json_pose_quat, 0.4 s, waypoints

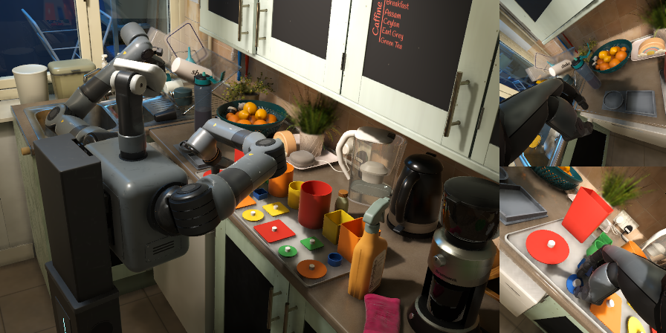R 475 226 939, 1 1 -100, 100 4 1, 8, tips 16 29 124, 25 64 125, 6 44 75, -13 40 67. L 404 550 1216, 0 0 -100, -82 -57 0, 14, tips 17 -25 123, 25 -67 125, 6 -44 75, -13 -40 67. Base. Camera -444 -1088 1826, 55 70 -45, 80 -60 4
{"right": {"position": [0.475, 0.226, 0.939], "rotation": [0.000, -0.694, -0.720, -0.005], "gripper": 0.008, "thumb": [0.016, 0.029, 0.124], "index": [0.025, 0.064, 0.125], "middle": [0.006, 0.044, 0.075], "ring": [-0.013, 0.040, 0.067]}, "left": {"position": [0.404, 0.550, 1.216], "rotation": [0.002, -0.886, 0.463, 0.000], "gripper": 0.014, "thumb": [0.017, -0.025, 0.123], "index": [0.025, -0.067, 0.125], "middle": [0.006, -0.044, 0.075], "ring": [-0.013, -0.040, 0.067]}, "base": [0.000, 0.000, 0.000]}

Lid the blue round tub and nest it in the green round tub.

{"right": {"position": [0.475, 0.226, 0.937], "rotation": [0.000, -0.694, -0.720, -0.004], "gripper": 0.000, "thumb": [0.017, 0.033, 0.124], "index": [0.025, 0.060, 0.125], "ring": [-0.013, 0.040, 0.066]}, "left": {"position": [0.405, 0.551, 1.216], "rotation": [0.001, -0.886, 0.463, 0.000], "index": [0.026, -0.067, 0.125], "ring": [-0.013, -0.039, 0.067]}}
